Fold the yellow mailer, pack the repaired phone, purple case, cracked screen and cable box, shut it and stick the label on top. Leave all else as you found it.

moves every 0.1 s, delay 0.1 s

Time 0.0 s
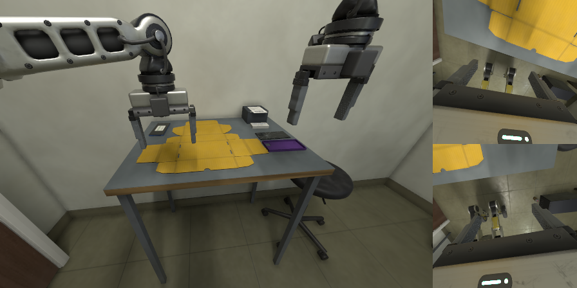C530 R554529324500600500597500523110e602487271 L471548331500600500597500523110e421504280 E487530

hold
R500499500 L500499500
R500495500e500495500 L500495500e500495500
R500489500e500489500 L500489500e500489500
R500484500e500484500 L500484500e500484500
R500481500e500481500 L500481500e500481500
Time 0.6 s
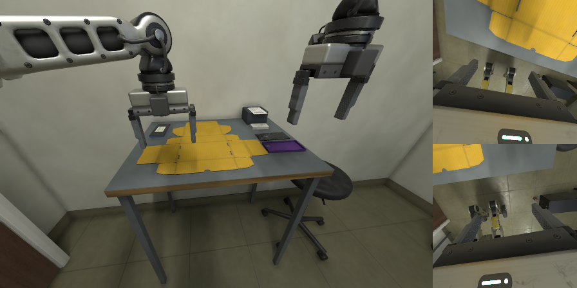C530 R554529324500600500597500523110e602486271 L471547331500600500597500523110e421503280 E487530

R500477500e499479500 L500477500e501479500
R500475500e499478500 L500475500e501478500
R500477500e499478500 L500477500e500478500
R500478500e500478500 L500478500e500478500
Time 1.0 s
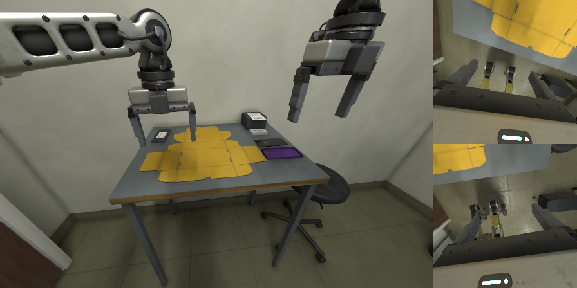C530 R554527324500600500597500523110e601487271 L471546331500600500597500523110e421503280 E487530

R500479500e500479500 L500479500e500478500
R500479500e500479500 L500479500e500479500
R500479500e500479500 L500479500e500479500
R500480500e500479500 L500480500e500479500
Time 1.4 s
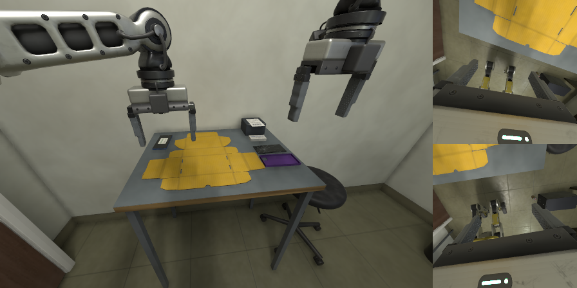C530 R554527324500600500597500523110e601485271 L471546331500600500597500523110e421502280 E487530

R500480500e500479500 L500480500e500480500
R500479500e500479500 L500479500e500480500
R500480500e500480500 L500480500e500480500
R500480500e500480500 L500480500e500480500
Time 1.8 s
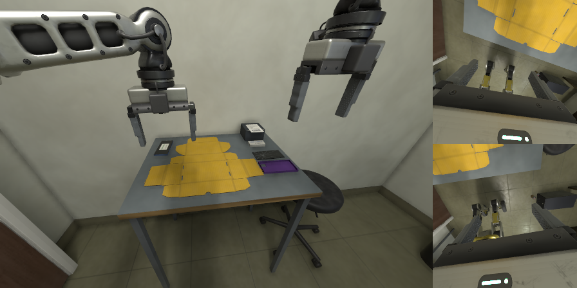C530 R554527324500600500597500523110e601487271 L471546331500600500597500523110e421503280 E487530

R500480500e500480500 L500480500e500480500
R500480500e500480500 L500480500e500480500
R500481500e500480500 L500481500e500480500
R500480500e500480500 L500480500e500480500
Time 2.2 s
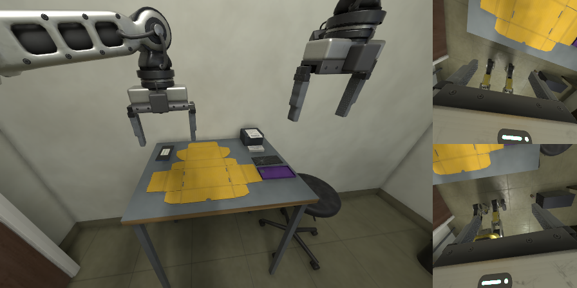C530 R554527324500600500597500523110e601487271 L471546331500600500597500523110e421503280 E487530

R500480500e500480500 L500480500e500480500
R500481500e501480500 L500481500e500480500
R500481500e501480500 L500481500e500480500
R500482500e501481500 L500482500e499481500
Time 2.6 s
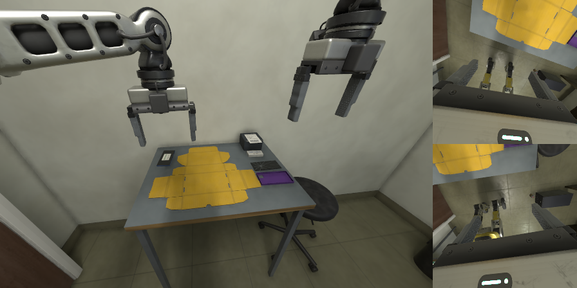C530 R553527324500600500597500523110e601487271 L471546331500600500597500523110e421503280 E487530

R500486500e502482501 L500486500e499482501
R500491500e502487500 L500491500e499488501
R500496500 L500496500e499495500
hold
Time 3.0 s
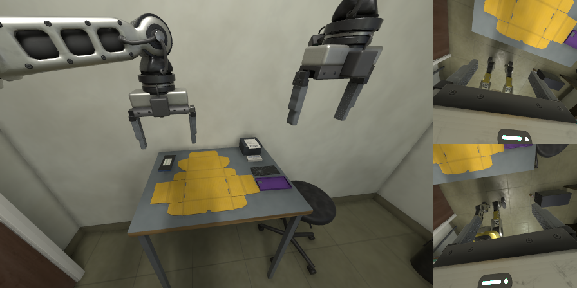C530 R554529324500600500597500523110e602487272 L471548331500600500597500523110e421504280 E487530

hold
hold
hold
E501501
E512516
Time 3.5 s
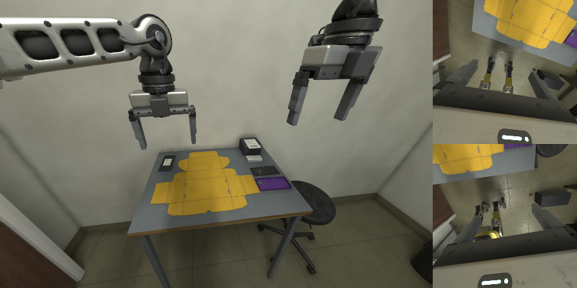C530 R554529324500600500597500523110e602487271 L471548331500600500597500523110e421504280 E487530

E530540
E546563
E550568
E537551
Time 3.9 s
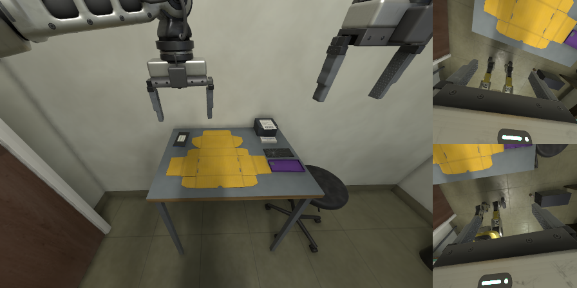C540 R565525317500600500599500510110e606483259 L484544335500600500599500510110e428500291 E494540

hold
hold
hold
hold
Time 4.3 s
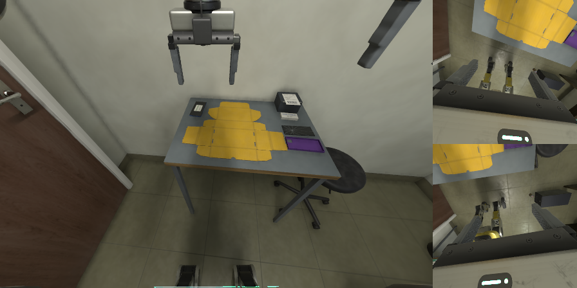C548 R573523312500600500600500501110e609481250 L494541337500600500600500501110e434498299 E500548

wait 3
B500500492
B500500475
B500500458
R502500499 L502500500 B500500449
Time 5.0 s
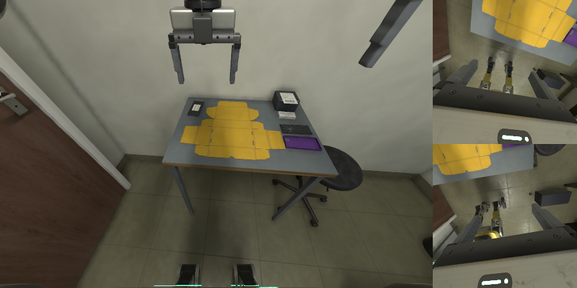C548 R574523312500600500600500500110e610481248 L495541337500600500600500501110e436498300 E500548

B500500451
B500500463
B500500482
B505500497
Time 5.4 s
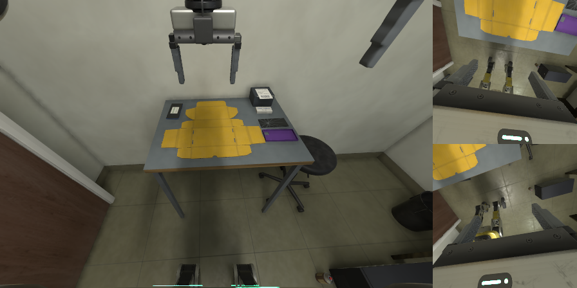C548 R574523311500600500600500500110e609481250 L495541337500600500600500501110e434498299 E500548

R499500501 L498500500 B516500504
B530500505
L500501503 B543500505
R500501503 B552500506
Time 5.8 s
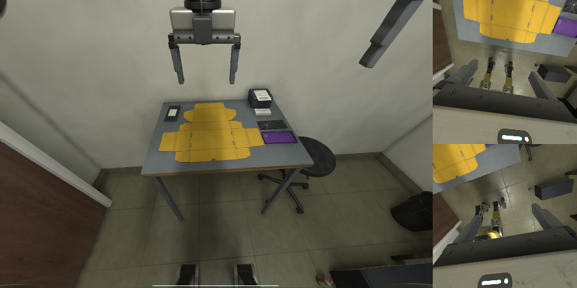C548 R574523312500600500600500500110e609481250 L495541337500600500600500501110e434498300 E500548

B558501507
B561501507
B561500507
B558500507
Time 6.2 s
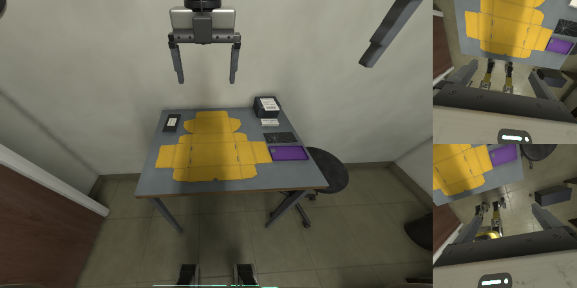C548 R574523312500600500600500500110e609481250 L495541337500600500600500501110e434498299 E500548

B552500507
B543500506
B531500504
B518501502
